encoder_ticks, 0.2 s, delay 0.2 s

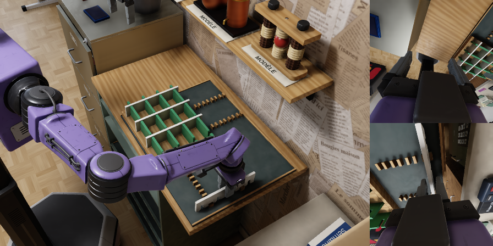R joints 73 96 93 85 -60 -91 29, 385 -628 48, 0 0 -100, -22 -97 0, 24. L joints 141 2 40 74 2 -91 65, 537 40 284, 0 0 -100, 0 -100 0, 94. Torso joints 777. Base. Camera -134 -987 1019, 47 49 -74, 72 -69 0
2884,3140,3101,3021,1360,1017,2379,24,3656,2069,2498,2892,2066,1012,2792,94,777,0,0,2048

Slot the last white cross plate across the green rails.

2885,3140,3102,3020,1361,1014,2379,0,3656,2069,2498,2892,2066,1012,2792,94,777,0,0,2048
